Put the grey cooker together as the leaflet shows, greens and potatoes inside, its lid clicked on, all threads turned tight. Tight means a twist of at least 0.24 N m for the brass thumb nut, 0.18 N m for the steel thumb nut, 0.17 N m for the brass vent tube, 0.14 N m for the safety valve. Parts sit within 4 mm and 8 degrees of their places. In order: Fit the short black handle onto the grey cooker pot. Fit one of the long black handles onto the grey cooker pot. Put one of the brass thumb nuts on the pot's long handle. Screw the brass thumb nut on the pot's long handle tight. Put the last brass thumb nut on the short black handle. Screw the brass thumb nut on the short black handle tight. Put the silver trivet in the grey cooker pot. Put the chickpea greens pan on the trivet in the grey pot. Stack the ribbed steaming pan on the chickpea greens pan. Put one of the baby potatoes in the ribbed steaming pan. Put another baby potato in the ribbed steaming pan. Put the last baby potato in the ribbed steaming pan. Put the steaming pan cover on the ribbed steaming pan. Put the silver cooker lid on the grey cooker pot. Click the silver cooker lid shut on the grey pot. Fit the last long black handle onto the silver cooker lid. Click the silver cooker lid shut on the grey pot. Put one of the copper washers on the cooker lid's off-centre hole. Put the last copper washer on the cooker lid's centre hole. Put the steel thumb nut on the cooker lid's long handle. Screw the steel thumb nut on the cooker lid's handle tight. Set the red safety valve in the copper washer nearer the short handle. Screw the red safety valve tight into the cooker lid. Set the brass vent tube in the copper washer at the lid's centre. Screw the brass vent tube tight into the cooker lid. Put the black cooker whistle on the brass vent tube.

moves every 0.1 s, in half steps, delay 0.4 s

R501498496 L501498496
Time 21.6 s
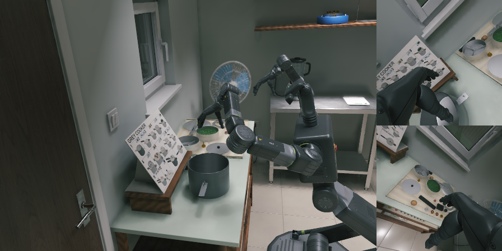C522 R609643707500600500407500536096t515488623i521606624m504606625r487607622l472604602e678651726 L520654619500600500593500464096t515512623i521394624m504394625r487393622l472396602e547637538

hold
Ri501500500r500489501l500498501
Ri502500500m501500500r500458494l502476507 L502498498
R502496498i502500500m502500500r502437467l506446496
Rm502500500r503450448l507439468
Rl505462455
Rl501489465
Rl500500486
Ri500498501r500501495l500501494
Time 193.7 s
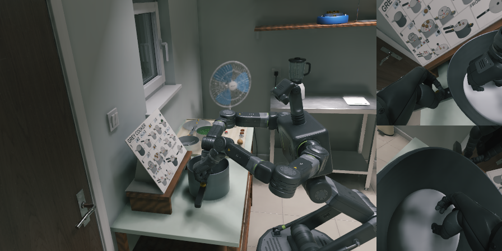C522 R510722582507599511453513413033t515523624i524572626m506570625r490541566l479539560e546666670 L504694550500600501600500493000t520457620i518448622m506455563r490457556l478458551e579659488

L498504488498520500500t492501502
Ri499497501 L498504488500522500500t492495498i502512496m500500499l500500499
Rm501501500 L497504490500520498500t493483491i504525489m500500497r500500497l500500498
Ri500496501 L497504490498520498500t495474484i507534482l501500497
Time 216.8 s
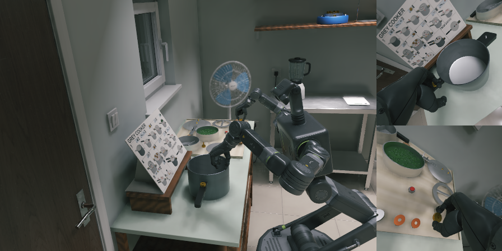C522 R579705764500600501412500547010t515529624i515563625m507545563r490542556l478542551e663698731 L525678555506600496591493460016t515475624i515432625m506457574r490460566l478461559e588653484

R456488395500474500500e463478521 L472558571494564497500
R454486395500474502500e459476523 L472564571494564497500
R454486395498474502500e450472524 L475576565494560499500
R456484395498474500500e444466527 L480586556496552499500
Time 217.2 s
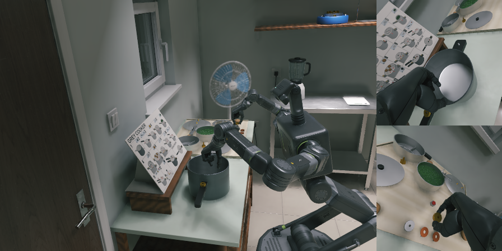C522 R570703742500600500405500530010t515529624i515563625m507545563r490543556l478542551e659697734 L519685570508599491564488424019t515477625i515430625m506457575r490460566l478461560e575654493

R456484393500474500500 L486594543496540499500
R456488395500474500500 L491598523498524500500
R456484395498474502500 L494584511500512502500
R458486393498474502500 L502564502
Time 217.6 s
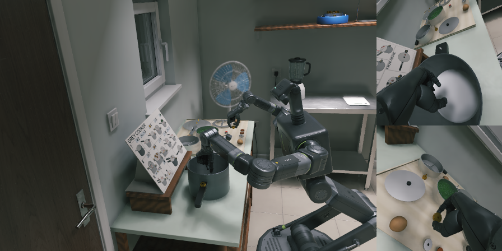C522 R560700721500600500401500511010t515529624i515563625m507545563r490543556l478542551e650692738 L513699584505598483525482405019t515477625i515430625m506457575r490460566l478461560e562661507

R458486395498474502500 L502540500500502502500
R456486395500472500500 L502516498
R456486395500474500500 L502504498
R454486395500474502500e402434481
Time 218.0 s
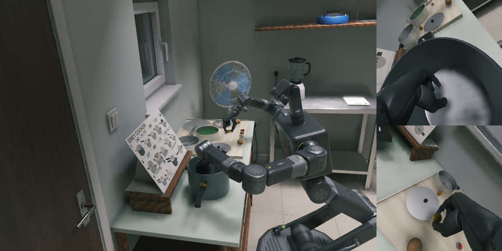C522 R551698699500600500400500493010t515529624i515563625m507545563r490543556l478542551e636681743 L511718589503598481509481402019t515477625i515430625m506457575r490460566l478461560e557671514

R456486395498474502500e403434471
R455484397498474502500e408436465
R455486397498474502500
R455484397500474502500
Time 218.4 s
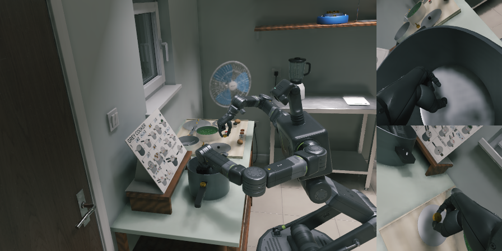C522 R541696678501600501403501474010t515529624i515563625m507545563r490543556l478542551e616668743 L511722589502598481509481402019t515477625i515430625m506457575r490460566l478461560e557674514

R456484395500474502500
R456484395500474500500
R455486397498474502500e421466431
R459488404498476502500e431474432
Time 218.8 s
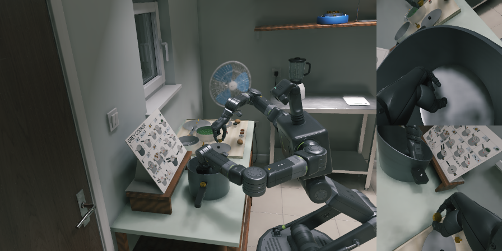C522 R532693657501600500410501456010t515529624i515563625m507545563r490543556l478542551e596655736 L511722589502598481509481402019t515477625i515430625m506457575r490460566l478461560e557674514

R465488417500480502500
R474490436500484502500
R483490459498490502500
R494494483
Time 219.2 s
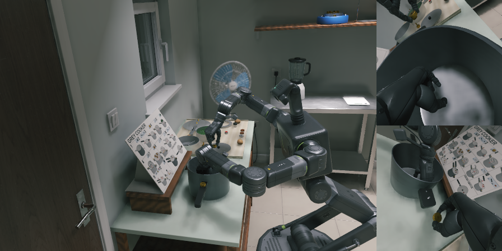C522 R522691635501600500420501440010t515529624i515563625m507545563r490543556l478542551e578647723 L511722589502598481509481402019t515477625i515430625m506457575r490460566l478461560e557674514

hold
R502498502
hold
hold
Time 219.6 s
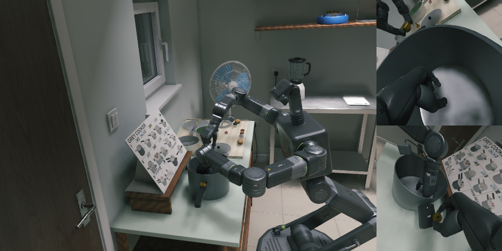C522 R517689623500600500426500433010t515529624i515563625m507545563r490543556l478542551e568645712 L511722589502598481509481402019t515477625i515430625m506457575r490460566l478461560e557674514

hold
hold
R504498501 L504496503
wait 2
L502498498
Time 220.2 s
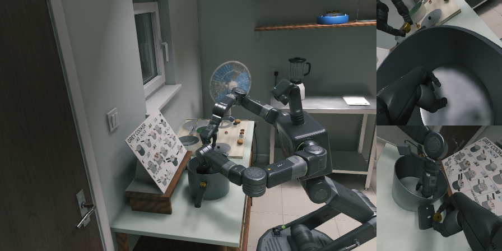C522 R517690623500600500426500433010t515529624i515563625m507545563r490543556l478542551e568645712 L511722589502598481509481402019t515477625i515430625m506457575r490460566l478461560e557674514

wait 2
L502502498
L502508498
L503512496
L503514496
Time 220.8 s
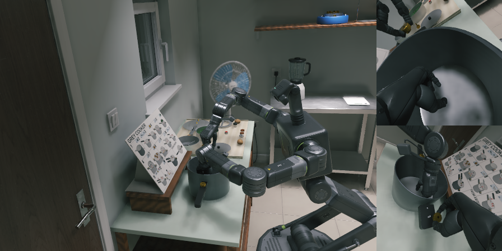C522 R517690624500600499426500433010t515529624i515563625m507545563r490543556l478542551e568645712 L511722589502598481509481402019t515477625i515430625m506457575r490460566l478461560e557674514

L503520494i500499501
L503524492
L503528490i500497502
L504532488
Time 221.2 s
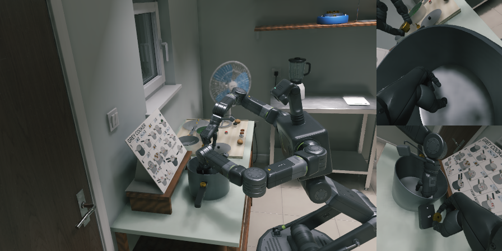C522 R518690624500600499426500433010t515529624i515563625m507545563r490543556l478542551e568645712 L511722589501598482509482402018t515477625i515431625m506457575r490460566l478461560e557674514

L504534486i499495502
L504536486i499493502
hold
Li499491503
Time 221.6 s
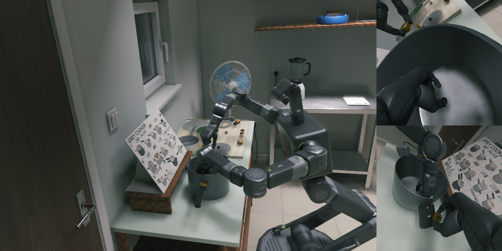C522 R518690624500600499426500433010t515529624i515563625m507545563r490543556l478542551e568645712 L511723590501599483509483402017t515477625i515433624m506457575r490460566l478461560e557675513

hold
Li499489503
Rt501514496i502488497 Li499488502
Li499487502
Li499487502
Li499486502
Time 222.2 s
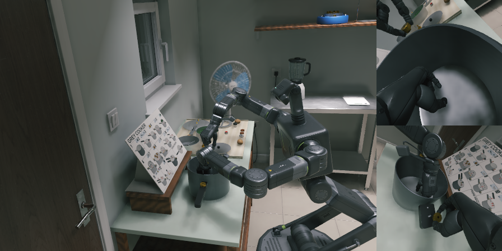C522 R518690624500600499426500433010t515529624i515563625m507545563r490543556l478542551e568645712 L511723590500599484509484402016t515477625i515434625m506457575r490460566l478461560e558676513

Li499486502
Li499485502
Li499484502
R500498498
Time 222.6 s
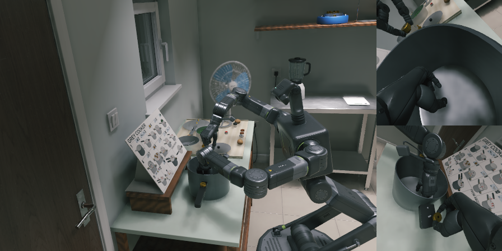C522 R518690624500600499426500433009t515530624i515564625m507545563r490543556l478542551e568645712 L511723590500599484509485402017t515477625i515433625m506457575r490460566l478461560e558676513

R503500494502500500500 Li498484502
R505502491502500502500 L504538488i498483502
R508504489
R507504491 Li498482502
R505504491500500502500
R503504490 Li498482502
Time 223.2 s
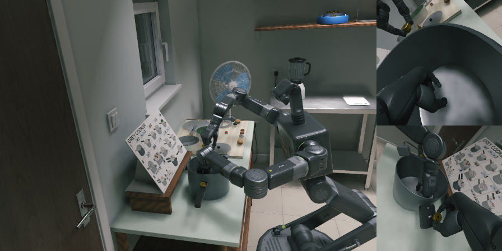C522 R518690623500600500426500433009t515530624i515564625m507545563r490543556l478542551e568645712 L511723590500599484509484402018t515477625i515432625m506457575r490460566l478461560e558676513

R503506494 Li498481502
R501510496
R500512498 Li498480502
R498512498
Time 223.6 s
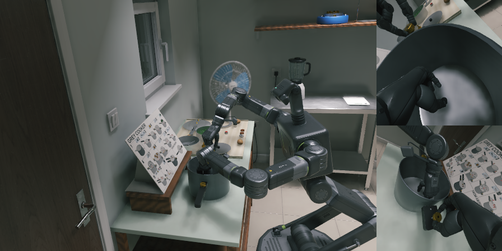C522 R520691622498600500426499433009t515530624i515564625m507545563r490543556l478542551e567645711 L511723590500599485509485402018t515477625i515432625m506457575r490460566l478461560e558676513

R498510500
R498508500 Li498480501
hold
R498502500 L503538492i498479501
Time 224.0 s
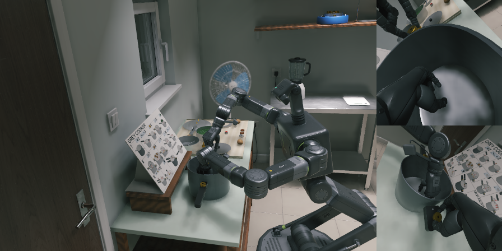C522 R520693621498600500426498433009t515530624i515564625m507545563r490543556l478542551e567645711 L511723589500599485509485402018t515477625i515431625m506457575r490460566l478461560e558676513

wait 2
R500502500500514500500 Li498479501
R500502500502534500500t503520493i503479492m500500501r500500501 Li498478501
R498502500502564500500t504525490i504473489 Li498478500
R498502500502588498500
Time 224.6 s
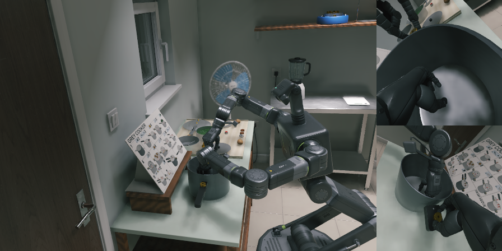C522 R520694621498600500426498433009t515530624i515564626m507545563r490543556l478542551e567646711 L511722589500599485509485402018t515477625i515431626m506457575r490460566l478461560e558676513

R500502498500602500500t504526490i501472488r500500499 Li498478500
R499500496502608500500t505524491i491478490m500500499 Li498478501
R492498503502614500500e472456395
R493500509502612500500i497478490e476466394
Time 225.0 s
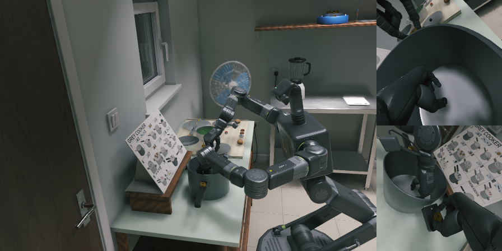C522 R520694621498600501409499459007t513532623i525562626m507545563r490543556l478542551e566643708 L511723589500599484509484402018t515477625i515431625m506457575r490460566l478461560e558676513

R495498509502592502500e482480413
R499500510504562501500t507520493i496480491 Li498481502
R504500513502544498500t506517494i500481492 Li498483502
R507500511502538498500t502514496i502483494e499490466
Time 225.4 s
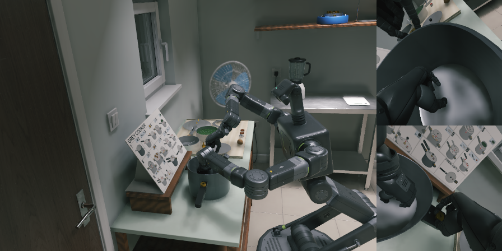C522 R520694619500600501406500533001t510535622i525558624m507545563r490543556l478542551e560634691 L511723589500599485509485402020t515477625i515428625m506457575r490460566l478461560e558676513

R505500507502538498500t497512497i502485495e499490464 Li497484501
R505500505502540498500t496512496i500486495 L501538492
R505502505501562496500t495511496i500487495e501488450
R505502507501588496500t496508497i500489496e503484430
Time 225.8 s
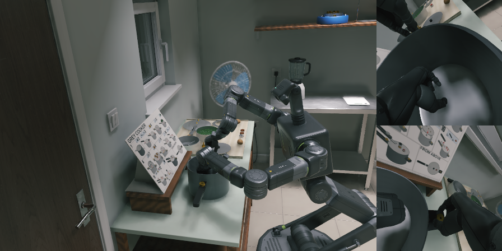C522 R519694620499600501428499570004t517534623i517561625m507545562r490543556l478542551e557632678 L511722589501599485509485402020t515477625i516428626m506457575r490460566l478461560e558676513

R507500505500574498500t499504499i500495499
R508498503500534500500t501500500i500500501e503494476 Li496484500
Rt501499500i500501500
R508498501498502500500t499498500i500501499 L503536492
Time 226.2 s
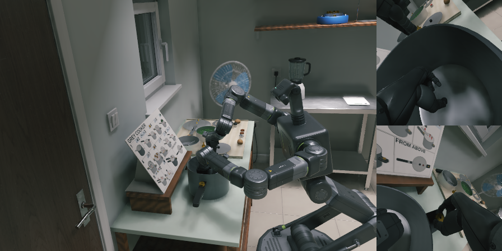C522 R519694620500600502459499591005t515533624i517561625m507545562r490543556l478542551e557630670 L511722589501599485509485401019t515477625i515429626m506457575r490460566l478461560e558676513

R506498501t499498500i500501499
R504498503498502500500t499496500i500502499m500500501r500500501 Li497485501
R502498502t499493500i499505499m500499505r500499502l500500503
Ri498505499m500498507r500498506l501498505 Li498486501
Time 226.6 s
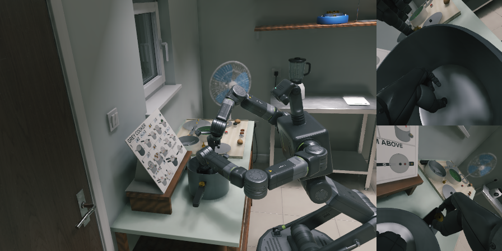C522 R520694621500600501482499598009t517531624i517565626m507545562r490543556l478542551e558628663 L511722590501599485509485402019t515477625i515429625m506457575r490460566l478461560e558676513

Ri498503500m500498508r500499504l501498506
R498500500t500499500m500500506r500499506l500499503 L499536492
Ri500499500m500501504r500499505l500500502 Li498487501
Ri500499500r500498503l500500502 Li498487501
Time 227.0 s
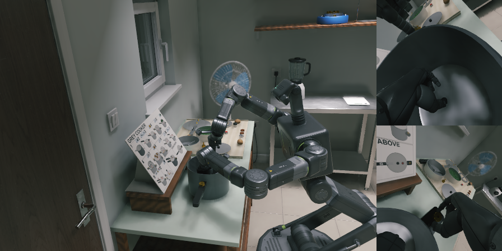C522 R521694621500600500484500599016t515525624i517569625m507544566r490542557l478542552e558628663 L512722589501599485509485402020t515477625i514428625m506457575r490460566l478461560e558676513

Rm500500502r500500502
Rr500500501 Li498488501
Rl500499501
hold
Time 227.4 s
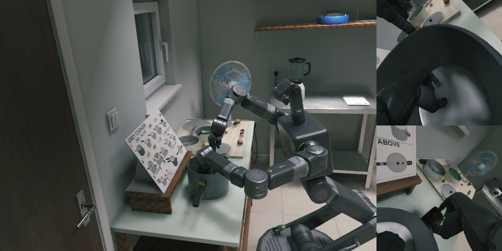C522 R521693621500600500483500599019t515523624i515571625m507543573r490540565l478540557e558628663 L512722589501599485509485402020t515477625i515428625m506457575r490460566l478461560e558676513

Li498489502
Rl501500500
hold
L501538492i499489501
hold
R496502501 Li499489500
R494502501
hold
Li498490501
L501536490
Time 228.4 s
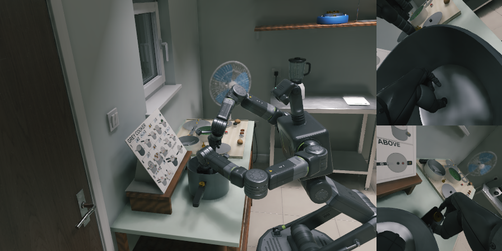C522 R520694621500600500483500599019t515523624i515571625m507543574r490540566l479539559e558628663 L511722590500599485509485402019t515477625i515429626m506457575r490460566l478461560e558676513

hold
R500500500500490500500
R498500500500448500500
R498500500498406500500e516484563 Li499491502
R498498502498384500500
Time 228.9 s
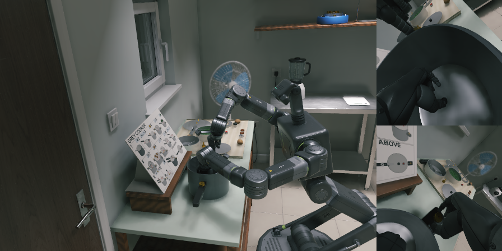C522 R520694621500600500483500599019t515523624i515571625m507543574r490540566l479539559e558628663 L511723590501599485509485402019t515477625i515429625m506457575r490460566l478461560e558676513

R500498502500380500500e523496600
R500500500500380500500
R500500498500378500500e525528614
R498502500498380500500
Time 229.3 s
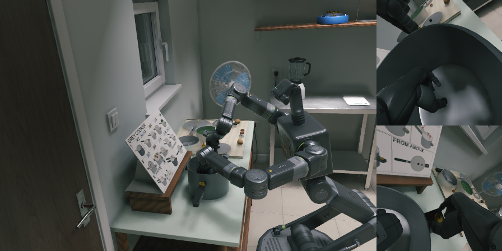C522 R520694621500600500443500582019t515523624i515571625m507543574r490540566l479539559e559627669 L511723590501599485509485402019t515477625i515429625m506457575r490460566l478461560e558676513

R498500500498382500500e526552604
R498500500498392500500
R498500500498400500500 Li498491502
R496500499498426500500
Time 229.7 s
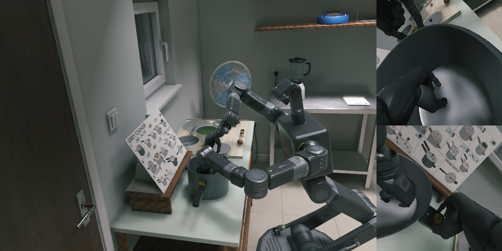C522 R520694621500600501400500510019t515523624i515571625m507543574r490540566l479539559e564629691 L511723590500599485509485402019t515477625i515429625m506457575r490460566l478461560e558676513

R494500499498464500500 L502538488
hold
hold
hold
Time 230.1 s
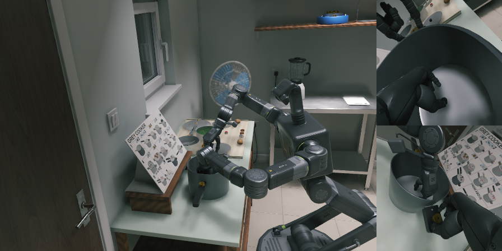C522 R520694621500600501420500440019t515523624i515571625m507543574r490540566l479539559e567640708 L511722590500599485509485402019t515477625i515430625m506457574r490460566l478461560e558676513

Li499490502
hold
hold
Li499489501
hold
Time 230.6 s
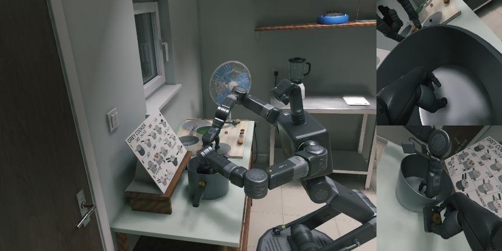C522 R520694621500600500426500433019t515523624i515571625m507543574r490540566l479539559e568643710 L511722590500599485509485402019t515477625i515430626m506457574r490460566l478461560e558676513

hold
R498500498500498500500
R500500498t500501500i500498500
R502502502t500504500i500496500
R505502505i500496500
R504502503i500496500
Rt500503500i500497500
Rt500499500i500499500 Li498489501
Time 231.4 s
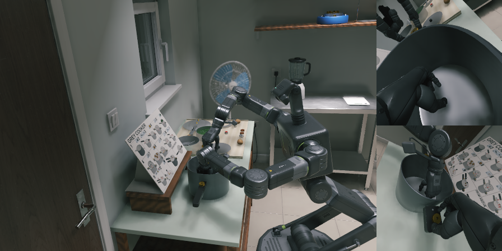C522 R520694621500600500426500432018t515523624i515570625m507543574r490540566l479539559e568643710 L511722590500599485509485402019t515477625i515430626m506457575r490460566l478461560e558676513

Rt500506499i501493498m500500499r500500499
Rt501515496i502484495m500500497r500500497l500500498
Rt502524491i504475490
Rt502523491i504475490m500500497r500500497l501500497
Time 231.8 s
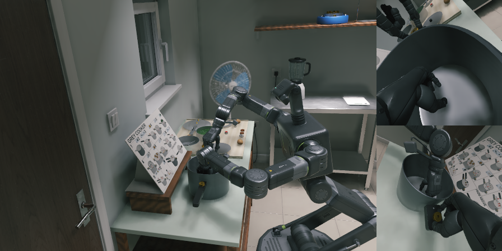C522 R521694622499600500426499432012t515528624i515567626m507543574r490540566l479539559e568643711 L511722590500599485509485402019t515477625i515430626m506457575r490460566l478461560e558676513

R498500500500506498500t503524491i505474489m500500497r500500497e503486494
R498500500500536498500i505474490m500500497r500500497l501501498e502470484 Li499489501
R498500498502570500500t503523492m500500497r500500497l500500498
R498502498502594500500t502520493i503477492m500500497r500500497l500500498
